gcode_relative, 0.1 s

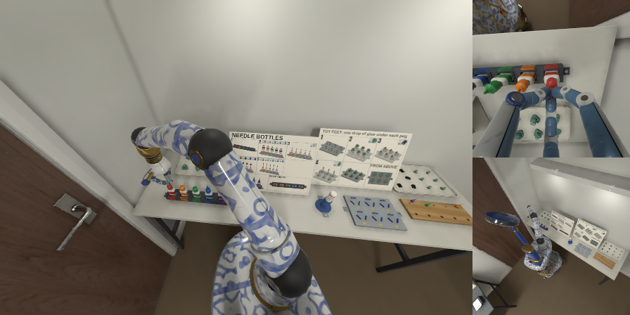R 486 362 909, -3 1 -100, 78 63 -2, 3, tips 0 -9 145, 8 5 146, -9 5 145. Base. Camera 18 135 1507, 67 -14 -73, -20 -98 0

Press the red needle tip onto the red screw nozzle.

G91 G1 X0.0 Y0.0 Z-0.6 A0.0 B0.0 C0.0 S0.0
